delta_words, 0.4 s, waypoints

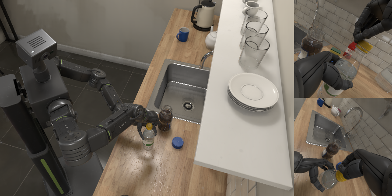R 47 970 688, 0 100 1, 84 -1 54, 0, tips 22 46 97, 16 48 103, 4 54 104, -11 51 101, -23 74 92. L 48 1064 678, 37 34 -86, -92 1 -39, 53, tips 12 -9 105, 18 -75 107, 4 -75 106, -9 -75 102, -22 -74 92. Camera 1184, 3 75 66, 100 -4 0

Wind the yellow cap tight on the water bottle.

R down 1 near 1 tipaway 0 open 53t488457507i501523503m500519502r500520501l500502499 L right 2 down 3 away 5 tipaway 0 close 15t500465490i500507500m499515497r499509500l499502501
